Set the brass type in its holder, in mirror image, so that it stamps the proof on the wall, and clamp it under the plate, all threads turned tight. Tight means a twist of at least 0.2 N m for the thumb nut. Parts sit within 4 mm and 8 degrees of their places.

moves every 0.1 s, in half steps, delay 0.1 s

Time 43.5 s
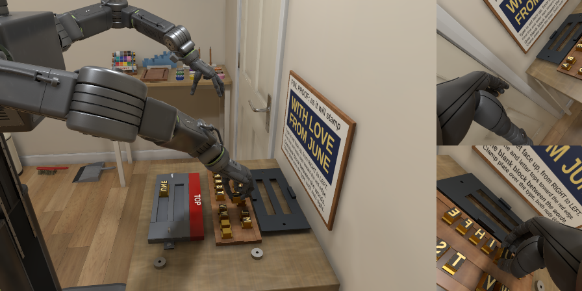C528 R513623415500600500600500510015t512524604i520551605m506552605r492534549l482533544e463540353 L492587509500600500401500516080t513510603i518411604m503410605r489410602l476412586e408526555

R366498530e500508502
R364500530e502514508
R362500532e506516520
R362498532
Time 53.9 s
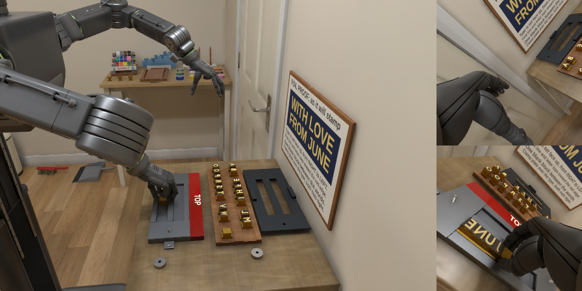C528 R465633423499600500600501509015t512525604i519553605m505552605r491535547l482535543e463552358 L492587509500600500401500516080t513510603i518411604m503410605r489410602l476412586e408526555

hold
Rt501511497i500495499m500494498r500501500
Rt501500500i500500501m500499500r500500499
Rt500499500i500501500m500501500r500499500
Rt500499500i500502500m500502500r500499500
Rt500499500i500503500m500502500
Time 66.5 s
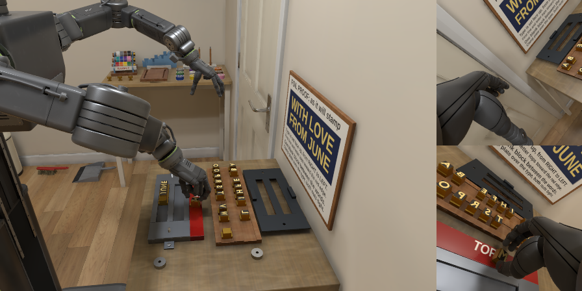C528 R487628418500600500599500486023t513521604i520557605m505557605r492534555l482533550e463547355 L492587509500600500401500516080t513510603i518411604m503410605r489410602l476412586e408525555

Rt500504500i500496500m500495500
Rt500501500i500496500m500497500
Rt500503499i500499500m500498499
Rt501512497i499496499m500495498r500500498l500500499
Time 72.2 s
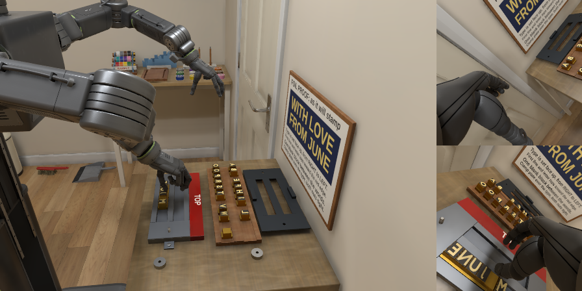C528 R474626427501600500599499513032t513517605i520561605m506562605r491534556l482533550e465543360 L492587509500600500401500516080t513510603i518411604m503410605r489410602l476412586e408525555

R588496588502504500500
R588498588502504500500
R588498588502506500500e504512580
R586498586e500524578
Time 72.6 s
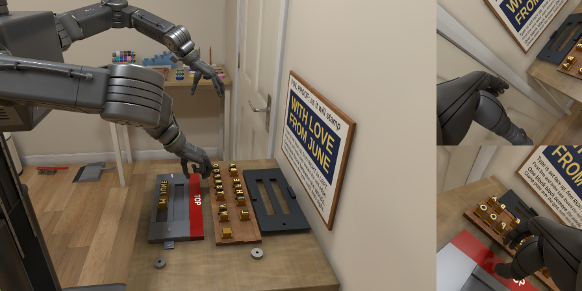C528 R488626442500600499599500511032t513517605i520561605m506562605r491534556l482533550e467543372 L492587510500600500401500516080t513510603i518411604m503410605r489410602l476412586e408525555

R576498576502504500500e496534566
R560502560
R538500536
hold
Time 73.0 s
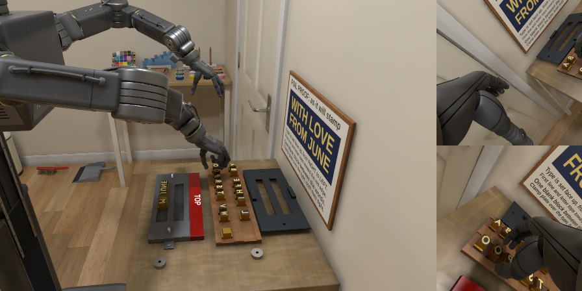C528 R500626454499600500600501509032t513517605i520561605m506562605r491534556l482533550e467547383 L492587510500600500401500516080t513510603i518411604m503410605r489410602l476412586e408525555

R506500504
hold
hold
hold
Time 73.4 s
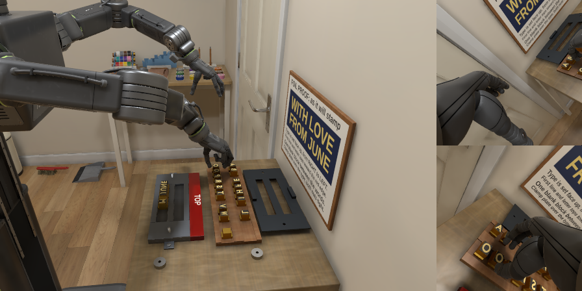C528 R502626455500600500600500509032t513517605i520561605m506562605r491534556l482533550e467548385 L492587509500600500401500516080t513510603i518411604m503410605r489410602l476412586e408525555

R498498498
hold
hold
R498498496
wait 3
R496516498t500506500i500495500m500496500
R496530498
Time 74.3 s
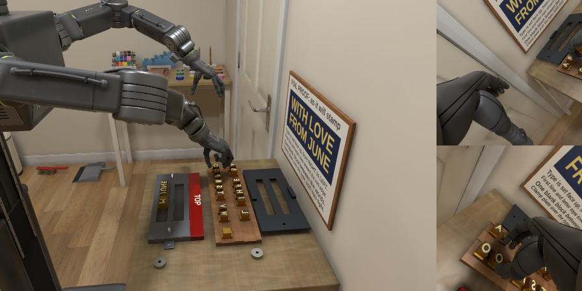C528 R502626455500600500600500509032t513517605i520561605m506562605r491534556l482533550e467548385 L492587510500600500401500516080t513510603i518411604m503410605r489410602l476412586e408525555

R494534498500498500500m500496500
R496524498t500505500i500495500m500496500
Rt500504500m500496500
R498506496t500504500i500495500m500496500
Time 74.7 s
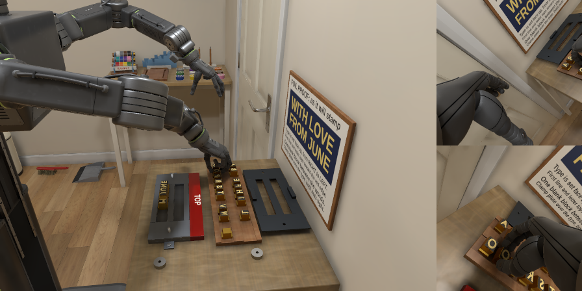C528 R502631455500600500600500510019t513523605i520555605m506556605r491534556l482533550e466551386 L492587510500600500401500516080t513510603i518411604m503410605r489410602l476412586e408525555

Rt500500499i499500500m500495500
Rt500505498i499498499m500499499
R498500498t501514496i499494498m499496498r500500498l500500499
Rt502521493i499490497m499493497l501500498
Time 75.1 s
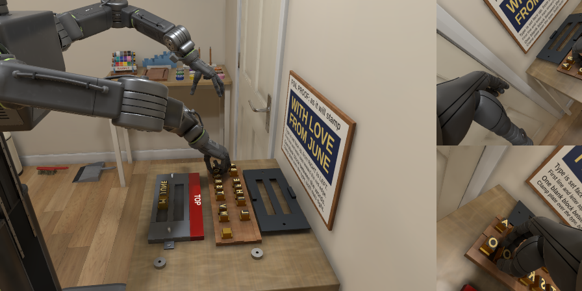C528 R502631455500600500599500510017t513524604i520554605m506554605r491534556l482533550e466552386 L492587510500600500401500516080t513510603i518411604m503410605r489410602l476412586e408525555

Rt502521493m499491497r500500497
R498496498i498490497l501500498
R498492498m500491496r500500498l500500498
R498484498r500500498l500500498
R498470498r500500498l500500498
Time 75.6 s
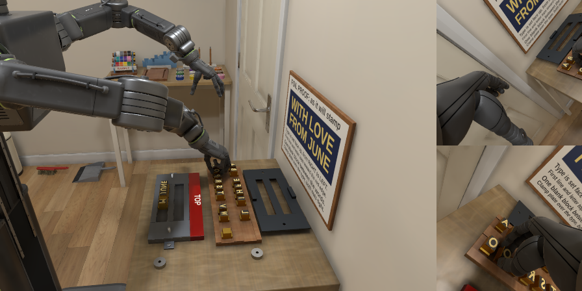C528 R502631455500600500600500510015t513526604i520553605m505554605r492533553l483533547e466552386 L492587510500600500401500516080t513510603i518411604m503410605r489410602l476412586e408525555

R496458494
R482456480r500500498l500501498e508468480
R466460460
R446474436
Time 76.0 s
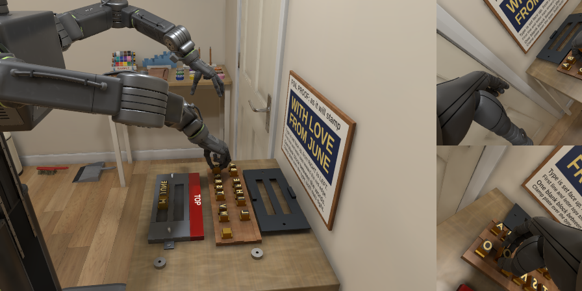C528 R501626454500600500600500510015t513526604i520553605m505554605r492533550l482533545e467548384 L492587510500600500401500516080t513510603i518411604m503410605r489410602l476412586e408525555

R428484414r500501498l500501499
R418494402e494486410
R412496396e490486412
R410498394
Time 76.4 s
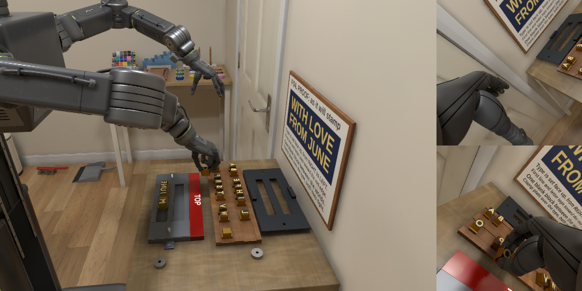C528 R492623443500600500599500510015t513526604i520553605m505554605r492534548l482535544e467545372 L492587510500600500401500516080t513510603i518411604m503410605r489410602l476412586e408526555

R408500396
R408500394
R410502396e470502414
R420510408e470508428
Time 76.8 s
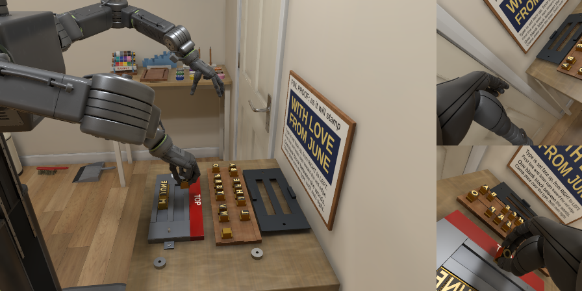C528 R478622427501600500599499510015t513526604i520553605m505554605r492534548l482535543e464544357 L492587510500600500401500516080t513510603i518411604m503410605r489410602l476412586e408525555

R434520426e476508444
R456518452e482512464
R476512474e490508484
hold
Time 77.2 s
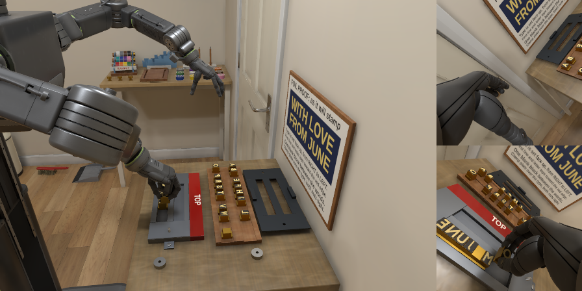C528 R468624415500600500599500510015t513526604i520553605m505554605r492534548l482535543e460545347 L492587509500600500401500516080t513510603i518411604m503410605r489410602l476412586e408525555

hold
hold
hold
R496508500500504500500
R496520502502508500500
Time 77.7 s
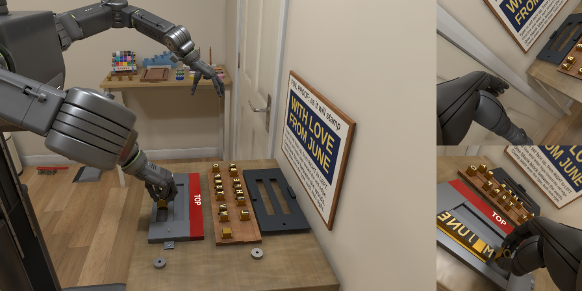C528 R466625413500600500600500510015t513526604i520553605m505554605r492534548l482535543e460545346 L492587509500600500401500516080t513510603i518411604m503410605r489410602l476412586e408525555

R496528502
R496530502t501519493r500501499l500500499
R496526500
R498520500
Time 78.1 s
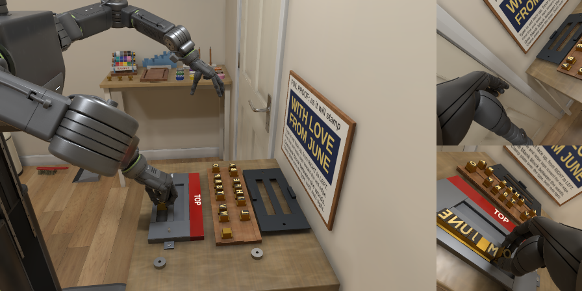C528 R466629413500600501600500507015t513526604i520553605m505554605r492534548l482535543e460549347 L492587509500600500401500516080t513510603i518411604m503410605r489410602l476412586e408525555

R498512502
hold
R498502502
hold
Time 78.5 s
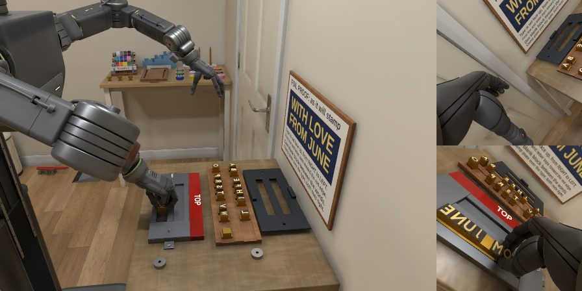C528 R466632414500600501600500506015t512526604i520553605m505554605r492535547l481535542e460551348 L492587509500600500401500516080t513510603i518411604m503410605r489410602l476412586e408525555

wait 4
R498500502
hold
hold
Rt501514495i499492497m500493497r500501500
Rt500505499i500497499m500498499
Rt500499500i500501500m500501500r500499500
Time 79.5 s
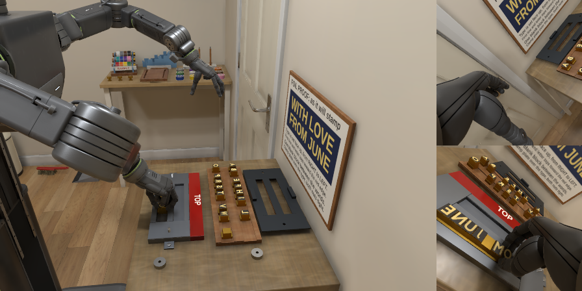C528 R466632414500600501600500506015t512526604i520553605m505554605r492535547l481535542e460551348 L492587509500600500401500516080t513510603i518411604m503410605r489410602l476412586e408525555

Rt500499500i500502500r500499500
Rt500499500i500502500m500502500
Rt501498500i500502500m500503500
Rt501494500i500505500m500506500r500500501l500500501
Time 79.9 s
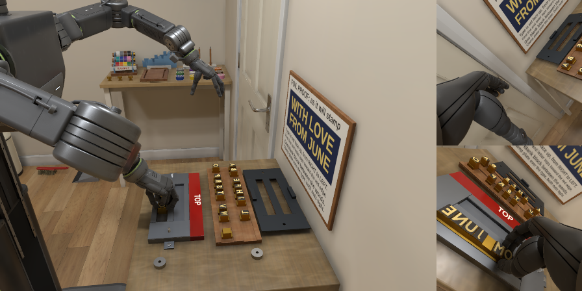C528 R466632414500600501600500506019t511524604i520555605m505555605r492535547l481535542e460551349 L492587509500600500401500516080t513510603i518411604m503410605r489410602l476412586e408525555

Rt501493500i500506500r500500503l500499503
Rt501495500r500501504
Rr500499505l501499505
Rr500500503l500500503
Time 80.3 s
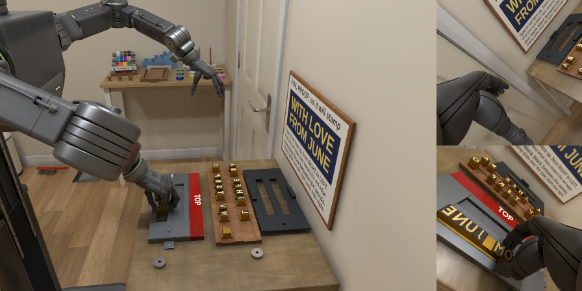C528 R466632414500600501600500506031t512518604i520561605m505561605r492535550l481534545e460551349 L492587509500600500401500516080t513510603i518411604m503410605r489410602l476412586e408525555

R498494498r500500503
R498486498r500500502l500500501
R498476498r500499503l501499502e504480500
R500468500l501499502
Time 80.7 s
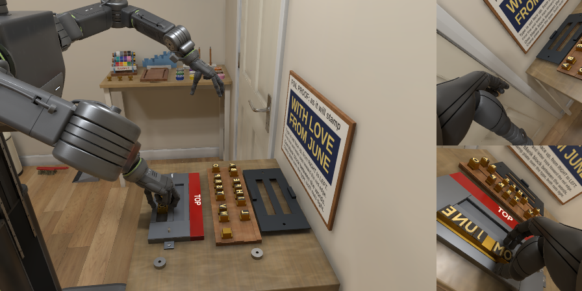C528 R466631414500600501600500506032t513517604i520561605m505561605r492535554l481534548e460551348 L492587509500600500401500516080t513510603i518411604m503410605r489410602l476412586e408525555

R516466512
R538470528
R568480548500498500500
R592488564e524478558
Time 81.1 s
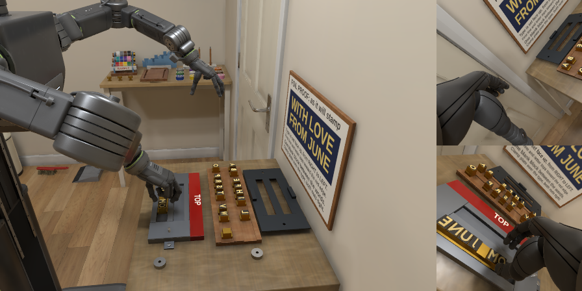C528 R468627416500600501600500506032t513517604i520561605m505561605r492534556l482533550e461547349 L492587509500600500401500516080t513510603i518411604m503410605r489410602l476412586e408525555

R606494574500498500500
R612496578
R614496580500498498500
R610496578e516502578
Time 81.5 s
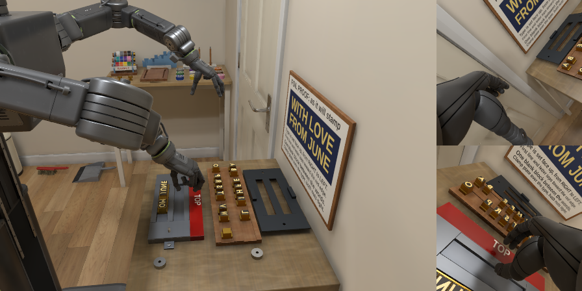C528 R481626425499600500600501507032t513517604i520561605m505561605r492534556l482533550e465545359 L492587509500600500401500516080t513510603i518411604m503410605r489410602l476412586e408525555

R596498568e512504572
R578500554e508506562
R550500534
R526500518
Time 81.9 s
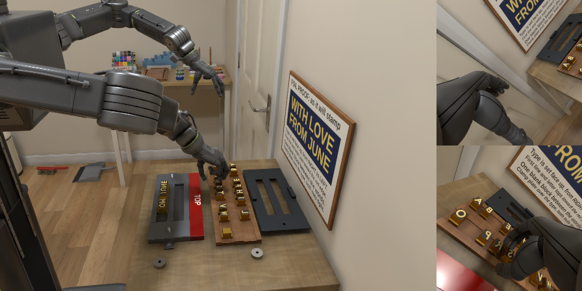C528 R500626438499600500600501508032t513517604i520562605m505561605r492534556l482533550e467545370 L492587510500600500401500516080t513510603i518411604m503410605r489410602l476412586e408525555

hold
hold
hold
R498498498500498500500
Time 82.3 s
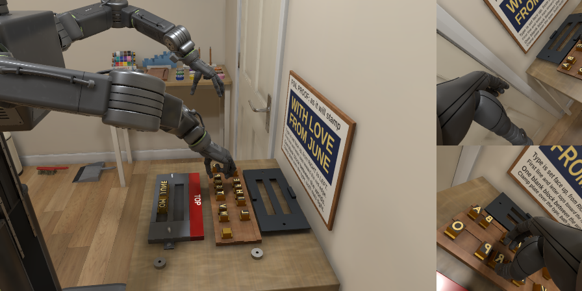C528 R503626441500600500600500508032t513517604i520562605m505561605r492534556l482533550e467545373 L492587509500600500401500516080t513510603i518411604m503410605r489410602l476412586e408525555

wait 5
R498498496
hold
R498500496
R498500496
